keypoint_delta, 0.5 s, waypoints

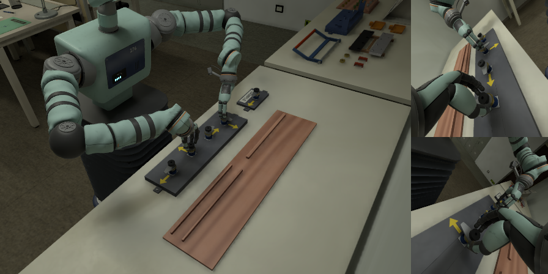R -85 738 833, -1 100 -1, 43 1 90, 30, tips 13 18 104, 20 61 105, 5 61 106. L 37 738 1009, 1 100 2, 16 -2 99, 29, tips 13 -19 104, 20 -61 105, 6 -60 105. Base. Camera 795, -3 65 76, 100 5 0

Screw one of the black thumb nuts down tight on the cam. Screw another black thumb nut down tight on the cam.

R501501500547502515456500490t500504500i500495500m500494500 L501502500458500472539498519t500496500i500504500m500504500 B500499500
